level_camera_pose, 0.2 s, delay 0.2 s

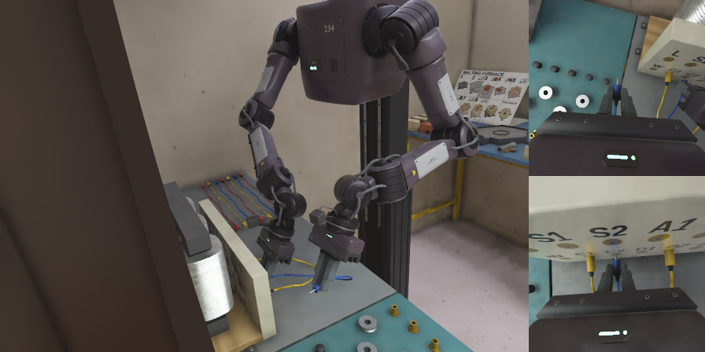R -79 602 755, -45 87 -21, -43 0 90, 13. L 59 520 616, -41 87 -28, -56 0 83, 13. Base. Camera 1485, -5 38 92, 99 12 0
R480650439455587479457500590013 L515630404459587472444500583013 B500500500

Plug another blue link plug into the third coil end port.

R475650436455587479458500591000 L514630404458587473445500583000
